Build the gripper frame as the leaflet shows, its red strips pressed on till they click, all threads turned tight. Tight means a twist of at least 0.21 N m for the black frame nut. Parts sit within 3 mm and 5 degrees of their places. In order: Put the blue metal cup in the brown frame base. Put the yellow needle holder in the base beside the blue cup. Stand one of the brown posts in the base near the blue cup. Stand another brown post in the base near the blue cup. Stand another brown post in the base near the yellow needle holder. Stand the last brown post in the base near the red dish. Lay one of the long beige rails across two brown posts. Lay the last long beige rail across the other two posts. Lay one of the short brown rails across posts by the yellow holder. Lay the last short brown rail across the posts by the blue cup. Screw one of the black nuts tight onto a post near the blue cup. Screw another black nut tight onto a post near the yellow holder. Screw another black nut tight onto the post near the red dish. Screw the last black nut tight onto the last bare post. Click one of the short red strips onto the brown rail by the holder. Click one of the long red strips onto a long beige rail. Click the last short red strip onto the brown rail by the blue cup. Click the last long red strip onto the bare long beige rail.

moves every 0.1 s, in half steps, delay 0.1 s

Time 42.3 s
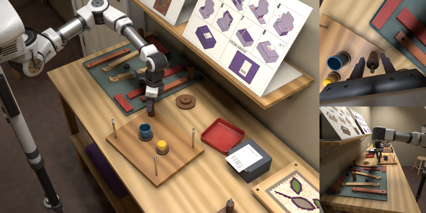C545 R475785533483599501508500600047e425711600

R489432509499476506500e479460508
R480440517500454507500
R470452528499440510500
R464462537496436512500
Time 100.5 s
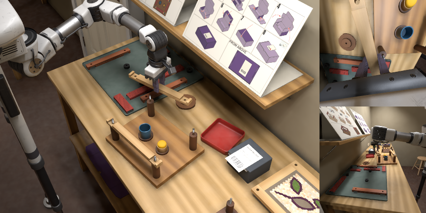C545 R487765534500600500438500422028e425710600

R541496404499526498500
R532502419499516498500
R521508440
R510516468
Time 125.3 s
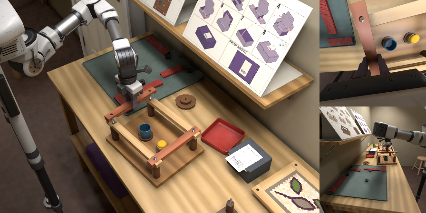C545 R458769517501600500566500425027e422705601

R500520500
R500516500
R500514500501500497500
R498510501
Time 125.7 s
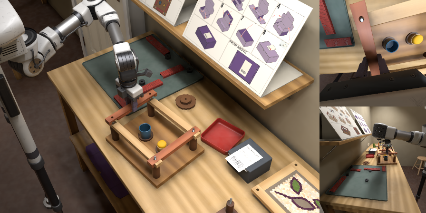C545 R458773517501600500566500425027e423707601

R494506501500500496500
R496506500499500494500
R497510499499500494500
R497514499
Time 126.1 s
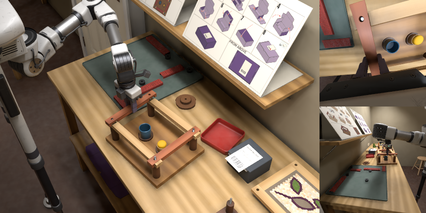C545 R458775518505600500566497425027e422707602

R497516499e502516503
R497516499500500500500e503514501
R496516500
R494514499500500507500
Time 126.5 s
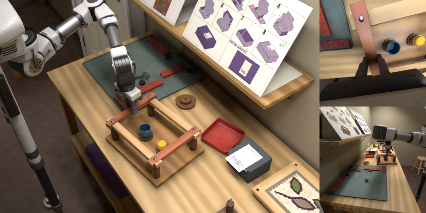C545 R458778518506600500566496425027e422709602

R496512500503500512500
R497508499
R497506499
hold
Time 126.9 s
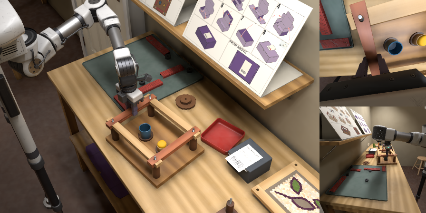C545 R458779518501600501566500425027e424710601

hold
R497506499499500503519
hold
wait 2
R500500500500500500500
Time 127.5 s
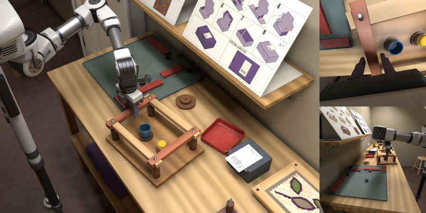C545 R458780517500600501566500425046e424710601

hold
R500490500
R500474500
R499466510500496500500
R496468528500486500500
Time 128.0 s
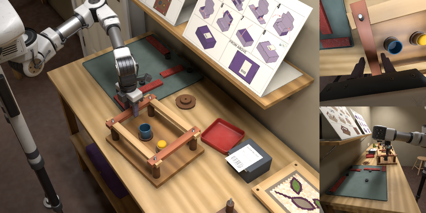C545 R458777518500600501566500425046e424709601

R493472556500472500500
R490470582500460500500
R486476598500448500500
R484490607500442500500e405496559
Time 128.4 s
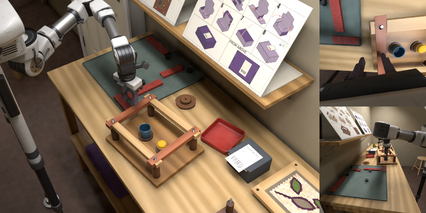C545 R456771528500600501579500438046e414705608

R483510609500440500500
R483528609500442500500
R484540607500444500500
R485544604500450500500
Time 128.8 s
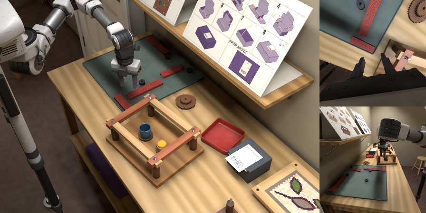C545 R453772551500600500597500476046e394705619

R484544602500456500500
R485544604500462500500
R486540606500466500500
R484536607502468499500
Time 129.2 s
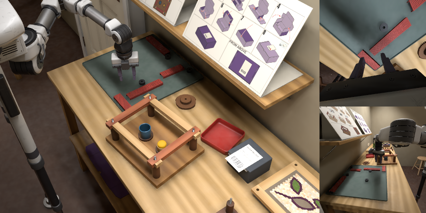C545 R450781573500600500600500510046e377709625

R484532607502470499500e439522508
R483528609501474502500
R486524610500476500500
R486522610502476499500
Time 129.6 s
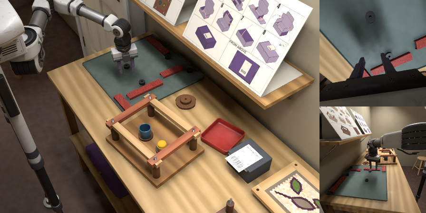C545 R447788596500600500595500531046e363713627

R486518598502482499500
R488514578
R492516552500498500500
R498522523
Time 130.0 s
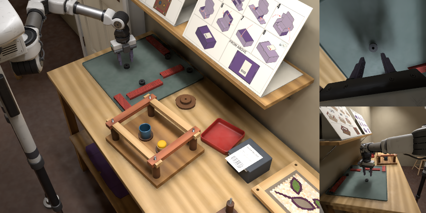C545 R444792616501600500590499543046e356715627

R500520504
R500512500
hold
hold
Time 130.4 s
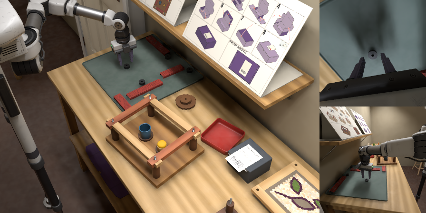C545 R444795619501600500590499543046e355717627

hold
hold
R500516500501498502500
R502534499
R501538497
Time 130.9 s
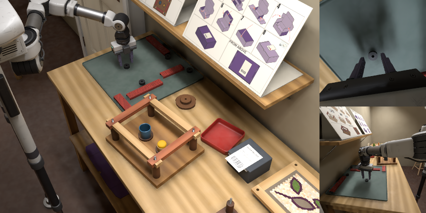C545 R444798619500600501590500543046e356718628

R499530498
R500516500
R500506500
hold
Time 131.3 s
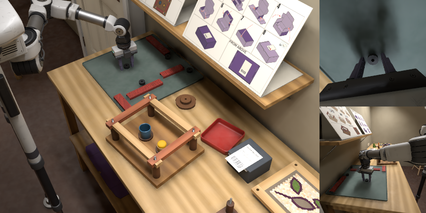C545 R444803619500600501590500544046e357721628

hold
R500500500500500500470
hold
hold
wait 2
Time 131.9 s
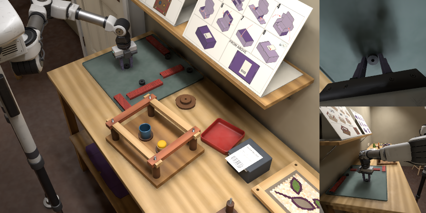C545 R444803619500600501590500544029e357721628

hold
R500496500
R500480500
R500464500
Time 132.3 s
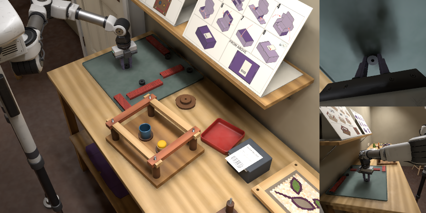C545 R444802619500600501590500544028e357721628

R499458503
R501464502
R500478500
hold
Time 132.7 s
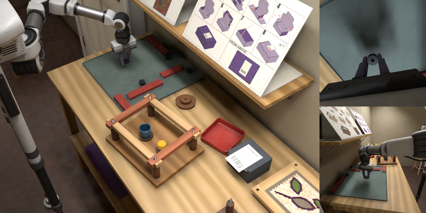C545 R444795619500600501590500544028e356717627

hold
hold
R505492490
R510484475500502500500
R519474448500506500500
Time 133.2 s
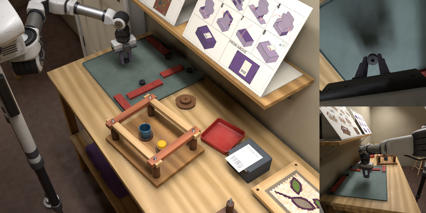C545 R445793618500600501590500543028e356716627

R527470426500508500500
R535466412500508500500e547488499
R536464407500510500500
R539464403498510501500
